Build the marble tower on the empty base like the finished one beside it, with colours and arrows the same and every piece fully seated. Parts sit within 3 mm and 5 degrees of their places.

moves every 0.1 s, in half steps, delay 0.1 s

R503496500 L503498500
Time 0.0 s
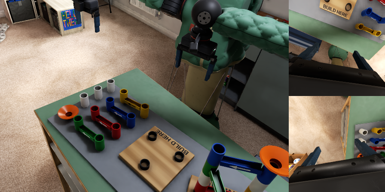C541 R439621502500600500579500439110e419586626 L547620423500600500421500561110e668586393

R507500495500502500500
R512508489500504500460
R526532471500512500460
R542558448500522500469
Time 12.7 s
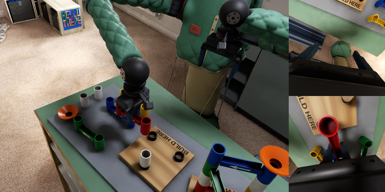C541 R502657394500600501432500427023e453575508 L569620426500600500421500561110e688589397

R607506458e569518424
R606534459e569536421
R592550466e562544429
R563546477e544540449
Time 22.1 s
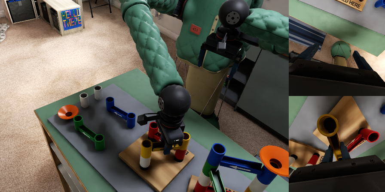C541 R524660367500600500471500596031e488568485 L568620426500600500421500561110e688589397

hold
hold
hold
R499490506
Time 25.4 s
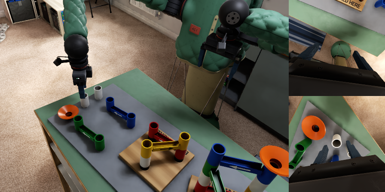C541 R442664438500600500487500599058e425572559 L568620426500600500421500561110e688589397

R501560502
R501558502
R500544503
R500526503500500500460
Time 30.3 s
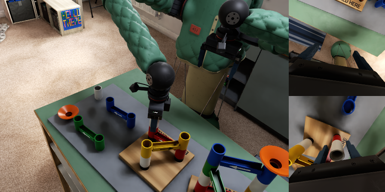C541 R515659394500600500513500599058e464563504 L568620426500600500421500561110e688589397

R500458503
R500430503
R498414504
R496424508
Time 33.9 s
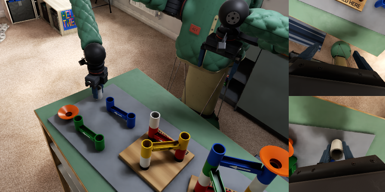C541 R455678451500600500538500592034e422575565 L568620426500600500421500561110e688589397

R529416475
R556396450e532456448
R579392429e545450421
R594388415e555450404
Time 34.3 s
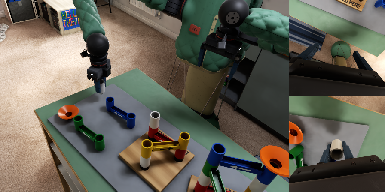C541 R463660444500600500538500592034e428566557 L568620426500600500421500561110e688589397

R598390410e560456401
R596404411e564464400
R596424414e566474399
R596450414e566488396
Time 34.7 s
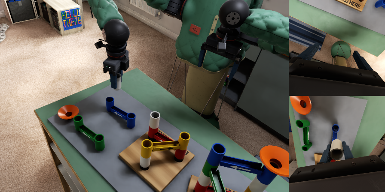C541 R486638422500600501538499592034e442556538 L569620426500600500421500561110e688589397

R596476411e569502390
R595496413e570512391
R596496411
R598498413
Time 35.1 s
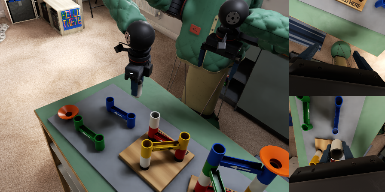C541 R504635405500600501539499592034e457555517 L568620426500600500421500561110e688589397

R594498415
R596496414497500500500
R594496415
R589500419
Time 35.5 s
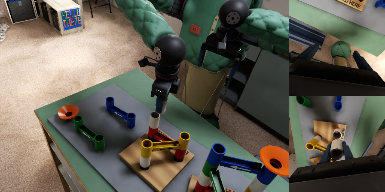C541 R526635384500600501538499592034e474559498 L568620426500600500421500561110e688589397

R580502426
R556510450
R530514473
R509510491
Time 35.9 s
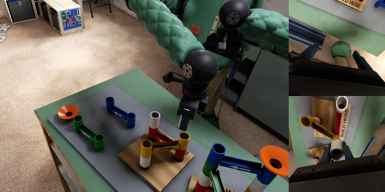C541 R539637373500600501539499592034e487563488 L569620426500600500421500561110e687589397

R501502502
hold
hold
hold
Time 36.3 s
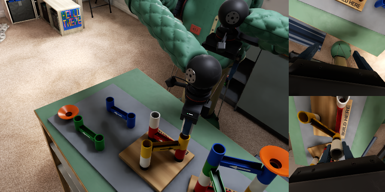C541 R539638372500600500538500592034e487564487 L568620426500600500421500561110e688589397

hold
R498506504
R498514504
R498518504
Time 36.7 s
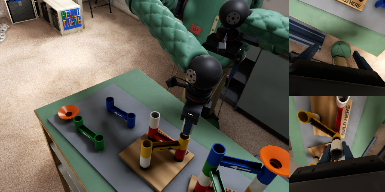C541 R539639372500600500538500592034e487565487 L569620426500600500421500561110e688589397

R500516503
R500514503
R501512504
R501510504
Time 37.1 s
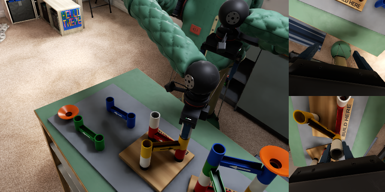C541 R539643372500600500539500592034e486566486 L568620426500600500421500561110e688589397

R500508503
hold
R500502503
hold
hold
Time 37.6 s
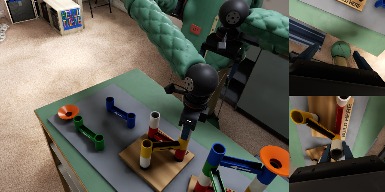C541 R539645372500600500539500592034e486567486 L568620426500600500421500561110e687589397

R500502503500500500524
hold
hold
hold
hold
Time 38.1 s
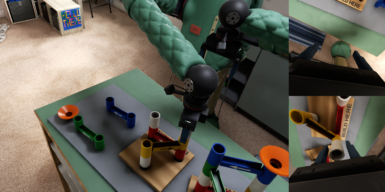C541 R539646372500600501539500592058e486567486 L568620426500600500421500561110e687589397

hold
R500490503
R500480503
R500458503
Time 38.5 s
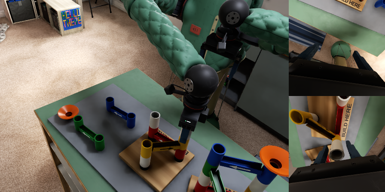C541 R539645372500600500539500592058e487566486 L568620426500600500421500561110e687589397

R500430503
R496424505498500501488
R492444506
R467468512500504500500
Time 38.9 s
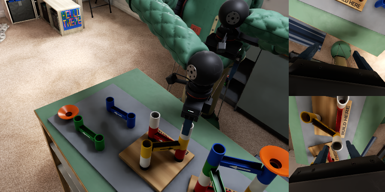C541 R539632372499600500538501592052e487561489 L569620426500600500421500561110e687589397

R431486520502508499500
R397496527500512500500
R376498532500516500500
R369498537500516500500e439508539
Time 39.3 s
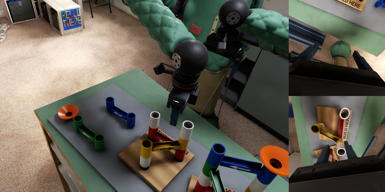C541 R523630376499600500544500590046e476560496 L568620426500600500421500561110e687589397

R367498538500516500500e442510539
R366516537500516500500
R364544536500518500500
R364576536500518500500
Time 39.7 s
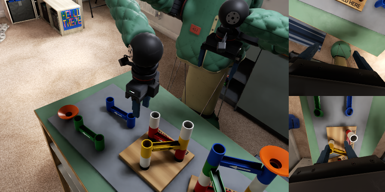C541 R495633383500600500555500584046e462561507 L569620426500600500421500561110e688589397

R365598535500516500500
R368606535500516500500
R375604535500514500500
R399582530498512501500
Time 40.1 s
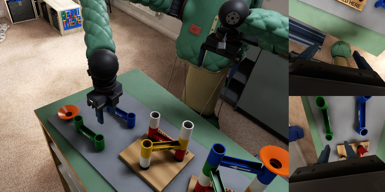C541 R467654390500600500565500576046e448573515 L568620426500600500421500561110e688589397

R438550520498508501500
R471522511
R491504504
hold
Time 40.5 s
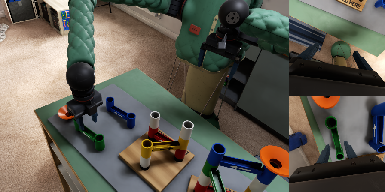C541 R455664393500600500568500573046e445577517 L569620426500600500421500561110e689589397

hold
hold
R500522503
R500548503e507534473
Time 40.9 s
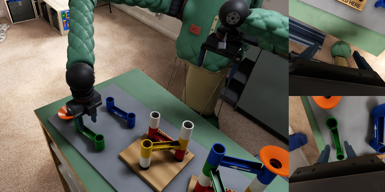C541 R455664393500600500568500573046e444578517 L568620426500600500421500561110e688589397

R501564502
R501562502
R500548503
R498530504500500500460
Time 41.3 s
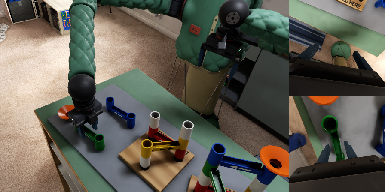C541 R455677393500600500568500573046e444583514 L568620426500600500421500561110e688589397

R500512503500500500460
R501502504500500500460
R500496503500500500476
R500494503
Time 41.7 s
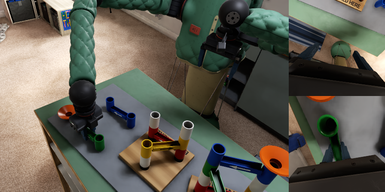C541 R455680393500600500568500573023e444584514 L568620426500600500421500561110e688589397

R507486500500492500500
R519470499498480501500
R544438493498456501500
R567406487500432500500
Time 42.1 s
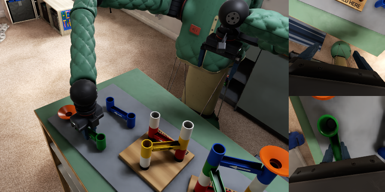C541 R459674392500600500556500583023e445582514 L568620426500600500421500561110e688589397

R582388481500416500500
R588380479500408500500
R586386480500410500500
R586386480502408499500
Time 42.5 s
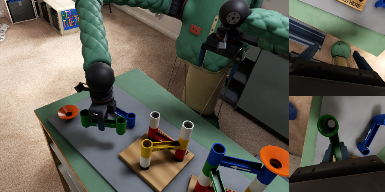C541 R477651387500600500495500600023e451574511 L569620426500600500421500561110e688589397

R585410481502408499500e544488459
R588434482500406500500
R588466482500408500500
R588484479500408500500
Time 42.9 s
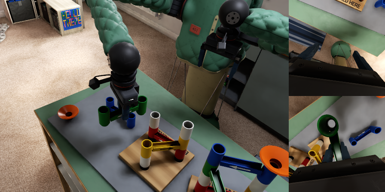C541 R493637383500600500441500581023e458571504 L568620426500600500421500561110e688589397

R584498480500412500500
R576500483499418498500
R555508490499440498500
R530516498500468500500
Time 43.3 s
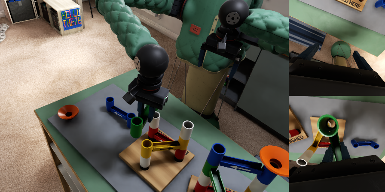C541 R509637379500600500405500532023e464575497 L568620426500600500421500561110e688589397

R511512502500486500500
hold
hold
R500496503
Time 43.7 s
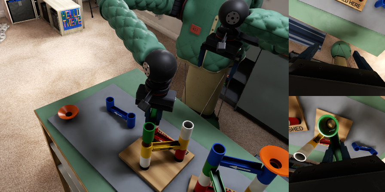C541 R512640378500600500403500523023e465577496 L568620426500600500421500561110e688589397

R500498503
R500506503
R500514503
R500518503
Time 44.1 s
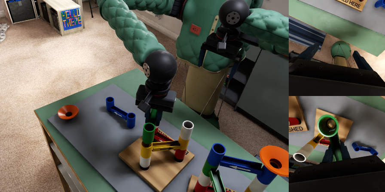C541 R512641378500600500403500523023e464578496 L569620426500600500421500561110e688589397

R500516503
R501514504
R501512504
R501512504
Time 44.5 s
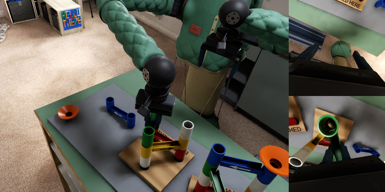C541 R512646378500600500403500523023e464579496 L568620426500600500421500561110e688589397

R500510503
hold
hold
R500502503
hold
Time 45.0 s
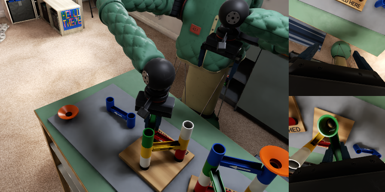C541 R512646378500600500403500523023e464580496 L568620426500600500421500561110e688589397

R500502503500500500523
hold
hold
hold
hold
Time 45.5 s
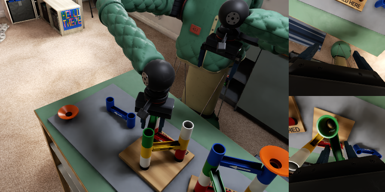C541 R512647378500600500403500523046e464581496 L568620426500600500421500561110e688589397

R499484506
R499472506
R500448503e519484492
R496430505500496500500
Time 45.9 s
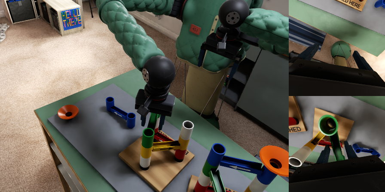C541 R512642378500600500403500523046e464577496 L568620426500600500421500561110e688589397

R478432511500486500500
R455450523500476500500
R426478541500460500500
R409500558500446500500
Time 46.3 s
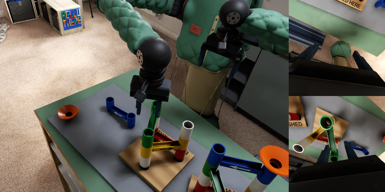C541 R503632383500600500400500505046e459574502 L568620426500600500421500561110e687589397

R405534578500438500500
R416562592500436500500
R435588605500436500500e417556577
R454598611500436500500e424558579
